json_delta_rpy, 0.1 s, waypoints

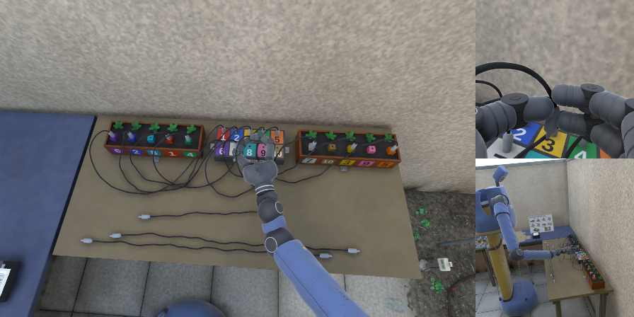R 852 -305 146, 98 22 -2, 22 -97 13, 0, tips 0 -12 158, 15 6 158, -15 13 161. Base. Camera 423 -278 927, 40 2 -91, 2 -100 -1

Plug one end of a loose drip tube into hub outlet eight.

{"arm": {"position": {"x": 11.6, "y": 2.0, "z": -27.7}, "rotation": {"roll": 0.0, "pitch": 0.3, "yaw": 0.1}, "thumb": {"thumb_x": 0.0, "thumb_y": 12.9, "thumb_z": -8.5}, "index": {"index_x": 0.0, "index_y": -6.6, "index_z": -4.9}, "middle": {"middle_x": 0.0, "middle_y": -14.0, "middle_z": -7.5}}, "base": {"forward": 0.1, "left": 0.0, "turn_left": 0.1}}
